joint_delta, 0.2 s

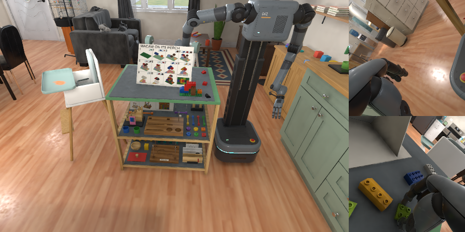R joints -12 85 -115 81 132 56 46, -170 -688 826, 0 0 -100, 26 -97 0, 10, tips 17 30 123, 25 69 125, 6 44 73, -13 40 64. L joints -28 23 -46 55 42 30 -40, 112 260 535, 19 14 -97, -85 52 -9, 96, tips 17 13 122, 29 -106 123, 6 -107 125, -18 -107 121. Torso joints 771. Base. Camera 1531 -633 1520, -81 1 -59, -1 100 2

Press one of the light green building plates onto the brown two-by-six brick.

R494491501482492494513490t501506499i499491498m500500497r500500497 L498500501502500499498500i500500500m500500500 B500500500
